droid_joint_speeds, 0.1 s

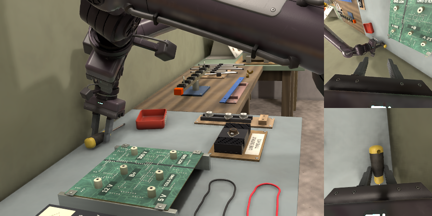R joints 61 34 -68 47 -61 -22 -151, 648 -325 20, 25 -2 -97, 85 -47 23, 32. L joints 54 32 -43 87 -71 4 -73, 561 -3 265, 12 -81 -57, 43 56 -71, 52. Torso joints 730. Base. Camera 498 663 397, -4 -95 -30, -100 6 -8

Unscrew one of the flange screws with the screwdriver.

[0.01, 0.21, 0.08, 0.48, -0.23, -0.12, 0.28, 0.99, 0.00, 0.01, 0.00, 0.02, 0.00, 0.00, 0.01, 0.53, 0.000, 0.000, 0.000, 0.00]
